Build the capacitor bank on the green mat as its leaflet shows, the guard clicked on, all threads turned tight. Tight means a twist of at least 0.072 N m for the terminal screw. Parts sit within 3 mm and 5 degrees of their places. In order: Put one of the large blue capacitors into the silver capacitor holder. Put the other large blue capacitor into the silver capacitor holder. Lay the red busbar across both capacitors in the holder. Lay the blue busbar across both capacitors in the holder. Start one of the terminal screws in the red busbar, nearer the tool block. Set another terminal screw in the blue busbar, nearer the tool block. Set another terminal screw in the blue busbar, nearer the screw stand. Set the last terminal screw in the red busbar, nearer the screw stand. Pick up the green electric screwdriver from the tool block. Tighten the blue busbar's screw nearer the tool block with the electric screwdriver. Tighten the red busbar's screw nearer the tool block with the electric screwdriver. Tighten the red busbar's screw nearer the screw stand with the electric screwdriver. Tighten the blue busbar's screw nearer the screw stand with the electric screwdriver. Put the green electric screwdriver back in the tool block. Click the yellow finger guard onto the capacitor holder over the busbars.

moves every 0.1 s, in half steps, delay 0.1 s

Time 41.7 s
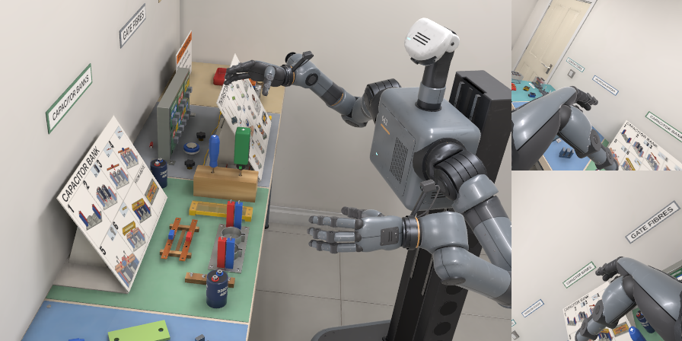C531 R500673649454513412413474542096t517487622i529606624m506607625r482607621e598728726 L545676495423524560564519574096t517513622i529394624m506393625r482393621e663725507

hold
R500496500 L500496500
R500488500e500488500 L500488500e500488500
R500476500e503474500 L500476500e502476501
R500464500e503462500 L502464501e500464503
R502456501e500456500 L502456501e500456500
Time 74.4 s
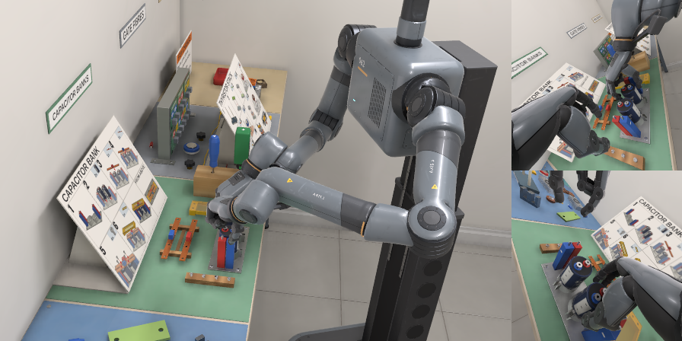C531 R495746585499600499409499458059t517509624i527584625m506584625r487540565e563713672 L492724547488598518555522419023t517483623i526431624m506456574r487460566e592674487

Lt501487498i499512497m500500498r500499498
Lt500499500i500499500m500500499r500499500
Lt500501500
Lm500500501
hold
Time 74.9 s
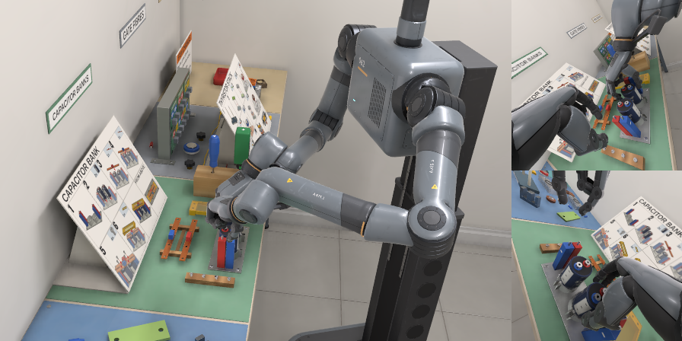C531 R495746585499600499409499458059t517509624i527584625m506584625r487540566e563713672 L492724547488598518555522419017t517477623i526431624m506456574r487459566e592674487

hold
hold
R502482501
R502460501
R499442502500498500500
R497434508499494502500e479494505 L499500502
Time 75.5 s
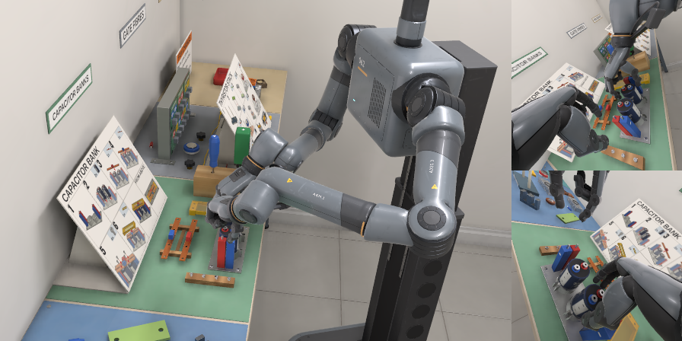C531 R495742585499600499409499458059t517509624i527584625m506584625r487540566e563713672 L492724547488598518555522419020t517479623i526428625m506456575r487459567e592674487

R492422519498482503500 L491500513497504500500
R486416534495468507500 L481500531495510504500
R479420551493454510500 L473500542493514507500
R474432565490446510500 L471502548491514509500
R471458572489442509500 L469502551491514509500
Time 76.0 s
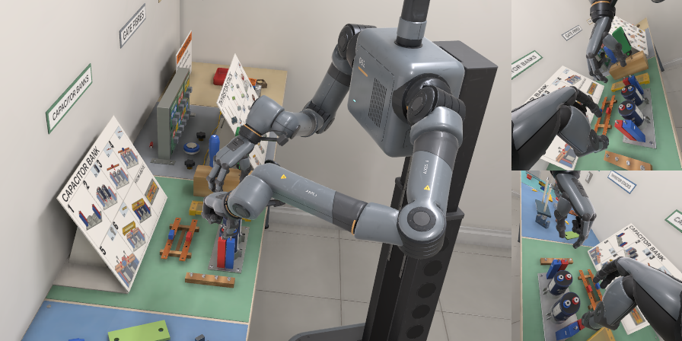C531 R492721592495600495422493438059t517509624i527584625m506584625r487540566e557709681 L488724552487598516549520415020t517479623i526428625m506456575r487459567e587676490

R469480576489440509500 L467506553490516510500
R470494570489448509500 L466514552490516510500
R474498558488458506500 L467522550493516510500
R483500534493474503500 L469528547493516510500
R494500513 L470532545493516510500
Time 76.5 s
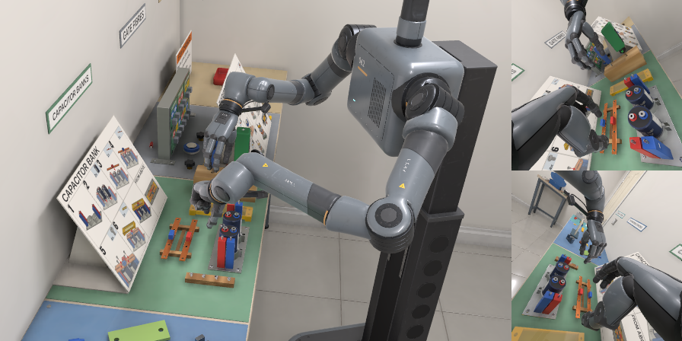C531 R484715610492598481461479410059t517509624i527584625m506584625r487540566e555697703 L479727566480597510534517407020t517479623i526428625m506456575r487459567e574680497

L472536544493514510500
L474540540495514511500
L476540537495514511500
L479534534494512508500
L481532531495510507500
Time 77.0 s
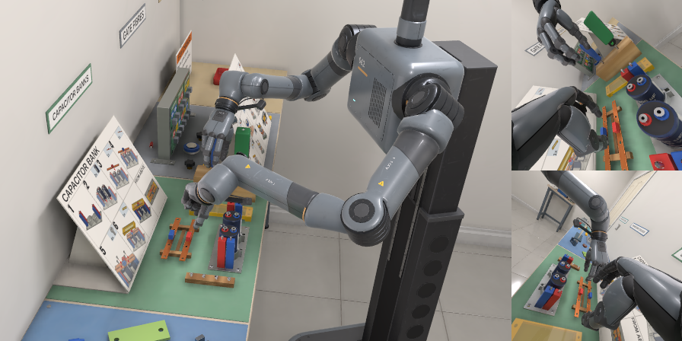C531 R483715611492598480465479409059t517509624i527584625m506584625r487540566e554695704 L471737578472596508519513403020t517479623i526428625m506456575r487459567e564684507

L483528527495508507500
L491518516
L497504505
hold
hold
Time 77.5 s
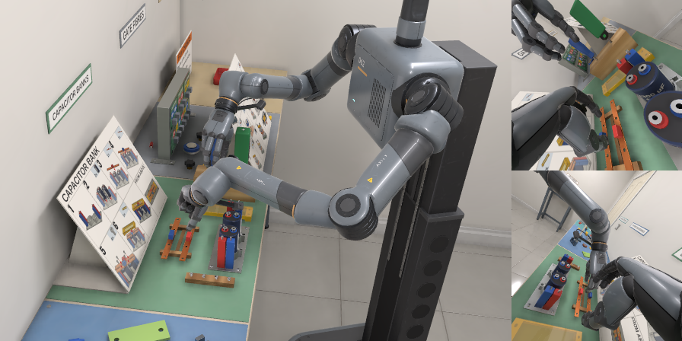C531 R483715611492598480465479409059t517509624i527584625m506584625r487540566e554695704 L467743583469595506513511401020t517479623i526428625m506456575r487459567e560685513

hold
L501520498t500499500i500501500
L500540497502502501500t500496500i500504500
L500544497t500499500i500501500
L500536500t500495499i500505499m500500499r500500499
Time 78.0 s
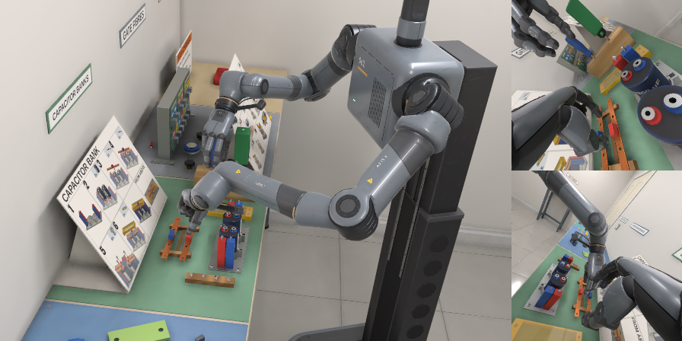C531 R483715611492598480465479409059t517509624i527584625m506584625r487540566e554695704 L467747583468595507513511401019t517478623i526429625m506456575r487459567e560687514

L500530500t500501500i500499500m500500501r500501500
L502522501m500500501
L502512501m500500501
hold
L500500497
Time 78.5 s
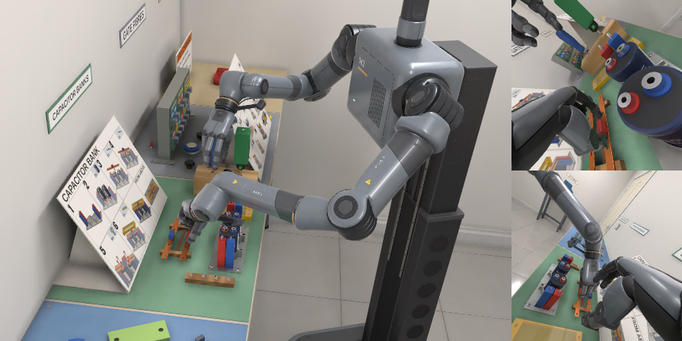C531 R483715611492598480465479409059t517509624i527584625m506584625r487540566e554695704 L467754583468595507512512401017t517477623i526430625m506456575r487460567e560689517

hold
Lt500498500i500502500
Lt500496500i500504500
Lt500496500i500504500
Lt500496500i500505500
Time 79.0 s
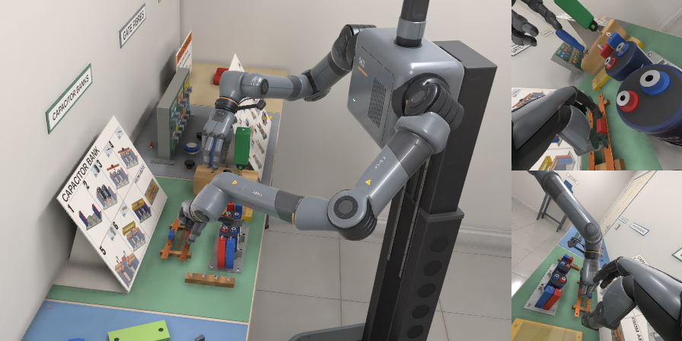C531 R483715611492598480465479409059t517509624i527584625m506584625r487540566e554695704 L467754583468595507512512401016t517476623i525431625m506456575r487460567e560689517

Lt500497500i500505500
Lt500497500i500505500
Lt500501500i500501500
Lt500497499i500504498m500500498r500499499
L500496500t501494499i500506498m500500497r500500497
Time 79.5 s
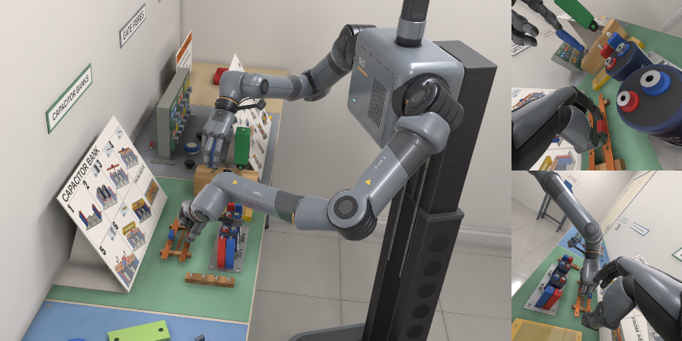C531 R483715611492598480465479409059t517509624i527584625m506584625r487540566e554695704 L467754583468595507512512401011t517474623i525436625m506456575r487460567e560689517

L500476500t501493499
L500450500m500500497r500500497
L502424501m500500497r500500497
L504410501m500500497r500500497e498470469
L513408499m500500497r500500497e501468464
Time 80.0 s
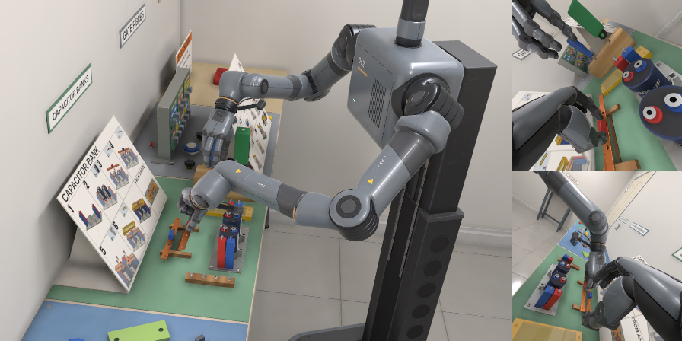C531 R483715611493598480465479409059t517509624i527584625m506584625r487540566e554695704 L467744583468594507512512401009t517472623i525436625m506456571r487460563e560686513

L527414497
L555436495m500500497r500499498
L579462492
L592486491
L589504492m500499498r500499499
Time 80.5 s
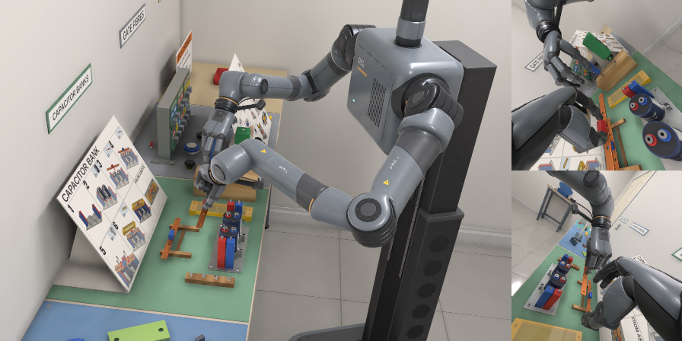C531 R483715611493598480465479409059t517509624i527584625m506584625r487540566e554695704 L481725581468594507512511401009t517472623i525436625m506456567r487459559e567681502

L563526493
L531538498
L512530501
hold
hold
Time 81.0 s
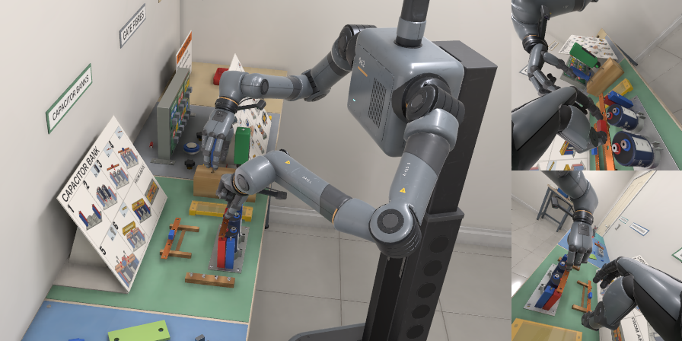C531 R483715611492598480465479409059t517509624i527584625m506584625r487540566e554695704 L493730580468595507513512402010t517472623i525436625m506455565r487458558e578683497

hold
hold
hold
hold
L500500500499498502500
L502500501
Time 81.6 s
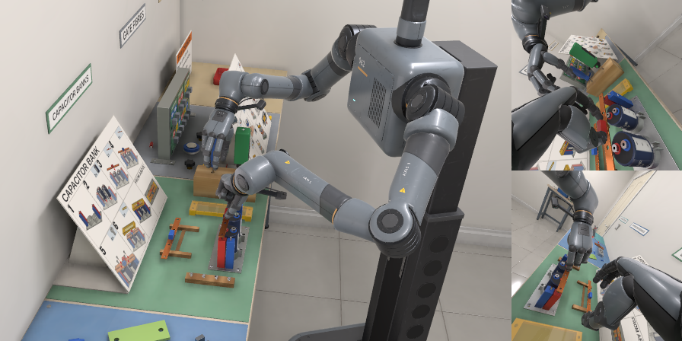C531 R483715611492598480465479409059t517509624i527584625m506584625r487540566e554695704 L493731580468595507512512401010t517472623i525436625m506455565r487458558e578683497

L503504502
L502510501500498500500
L501516498
L500518500
L500512500
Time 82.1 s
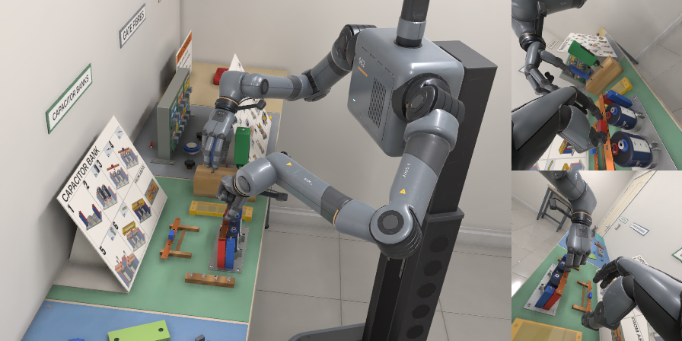C531 R483715611492598480465479409059t517509624i527584625m506584625r487540566e554695704 L493733580468594506514511402010t517472623i525436625m506455565r487458558e579684497

hold
hold
hold
hold
R484486513500494500500 Lt501497499i500503499
R466472527500488500500 Lt501500500i500501500
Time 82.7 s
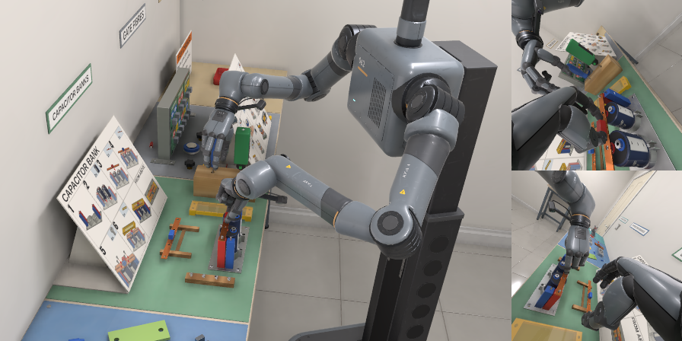C531 R483715611492598480465479409059t517509624i527584625m506584625r487540566e554695704 L493734580468594506514512402010t517472623i525436625m506455565r487458558e579685498

R452460537500482500500 Lt500501500i500499500
R446456542500480500500 Lt500502500i500498500
R451460539500482500500 Lt500502500i500497500
R465470529500488500500 Lt500503500i500497500
R481482516500494500500 Lt500505500i501494500m500501504r500501503
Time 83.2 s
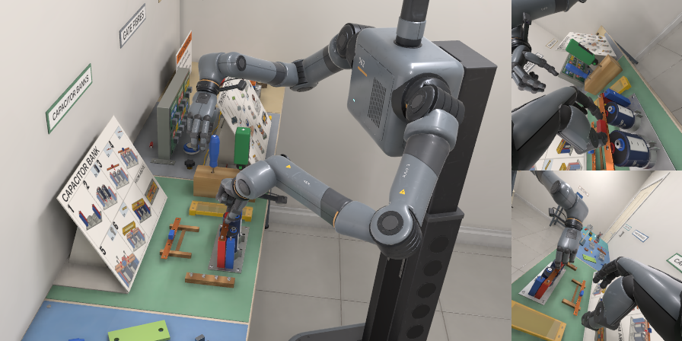C531 R471705621495598479479478405059t517509624i527584625m506584625r487540566e544688706 L493734580468594506514511402013t517474623i525434625m506455565r487458558e579685498

L502496501m500500506r500501505
L502476501m500500506r500501506
L496454499m500500506r500501505
L476448503
L450454504r500500502
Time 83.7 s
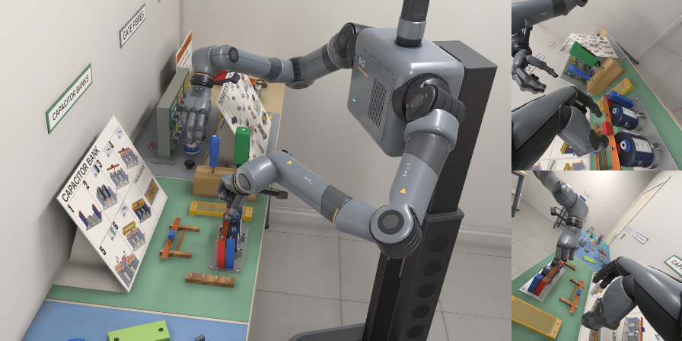C531 R469703623496598479482478404059t517509624i527584625m506584625r487540566e542686706 L493729580467594506514512402020t517479623i526428625m506456572r487460564e579683497

L424472507m500500501
L404492511m500500501
L401514511501502498500
L407534510
L423558509
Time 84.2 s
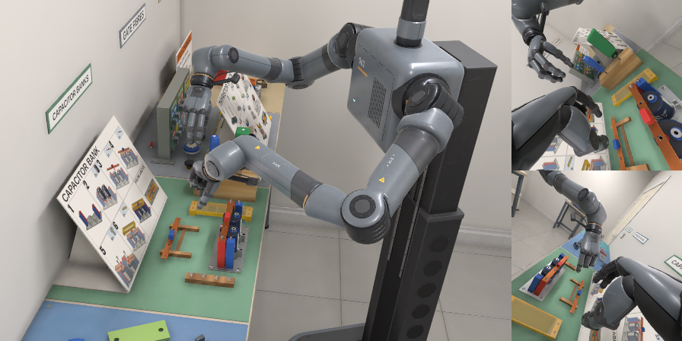C531 R469703623496598479482479404059t517509624i527584625m506584625r487540566e542687706 L475724582468595506514511402020t517479623i526428625m506456575r487460566e562680505

L437574507
L453572504
L468560504500500500500
L484534501
L496512499
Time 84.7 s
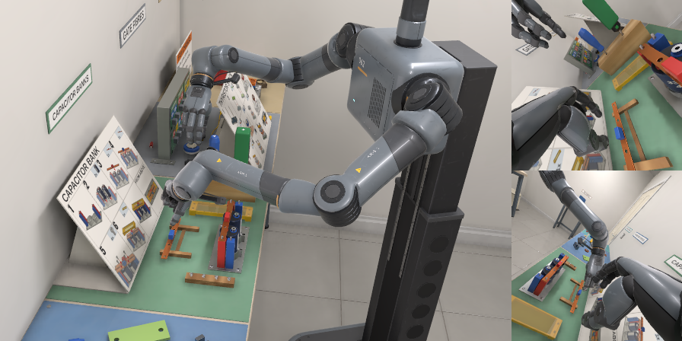C531 R469703623496598479482479404059t517509624i527584625m506584625r487540566e542687706 L456741585469595507513512401020t517479623i526428625m506456575r487460566e551682521

hold
hold
hold
hold
L501520498499500502500
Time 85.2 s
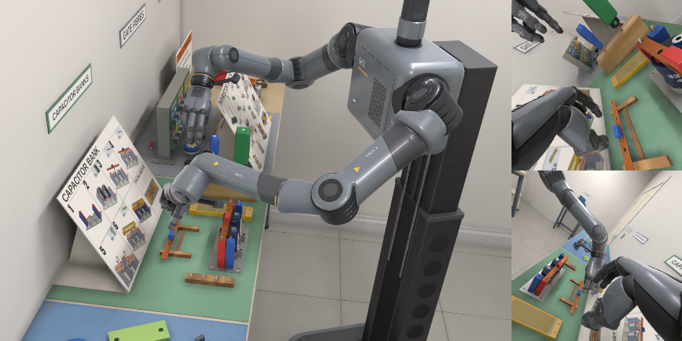C531 R469703623496598479482479404059t517509624i527584625m506584625r487540566e542687706 L455743585469595507513512402020t517479623i526428625m506456575r487460566e550682522

L502540497t501496499i500504499m500500499
L504544498t500499500i500501500m500501500
L500536500t500497500i500503500m500500499
L500530500t500495500i500504500m500500497r500500497
L500524500t500501500i500499500m500499500r500500501
